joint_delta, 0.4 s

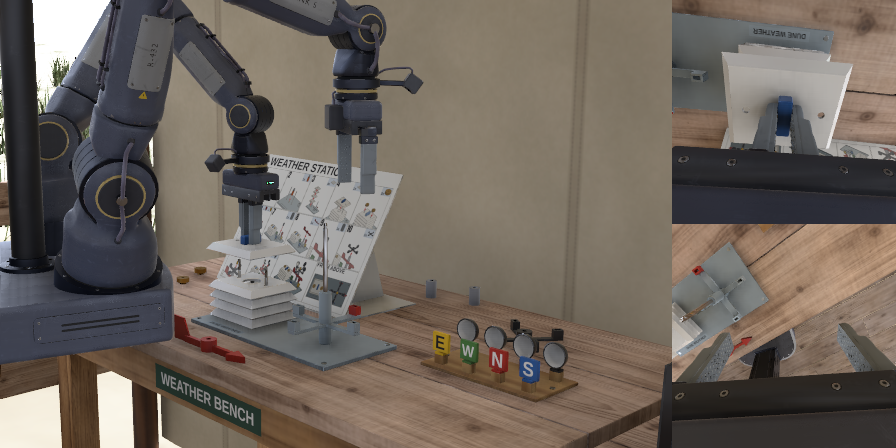R joints 7 8 5 102 -22 71 17, 401 -301 315, 0 0 -100, -21 -98 0, 110. L joints -20 36 8 114 -32 45 -112, 378 57 164, -1 0 -100, -27 96 0, 13. Torso joints 577. Base. Camera -310 -1598 533, 45 87 -19, 89 -46 0

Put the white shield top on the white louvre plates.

R500500500500501500499500 L495521494502485477510487 B500500500
